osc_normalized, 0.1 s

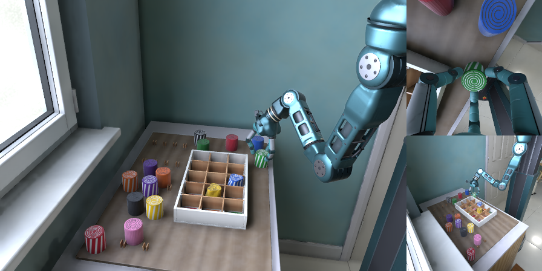R 314 -309 66, 4 -7 -100, -100 7 -4, 52, tips 0 -33 153, 29 17 153, -31 18 152. Base. Camera 396 817 707, 11 -88 -46, -99 -14 3

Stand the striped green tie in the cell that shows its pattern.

[0.000, 0.000, 0.000, 0.000, 0.000, 0.000, 0.53, 0.000, 0.000, 0.000, 0.000, 0.000, 0.000, 0.013, -0.008, 0.000, 0.000, 0.000, 0.000]
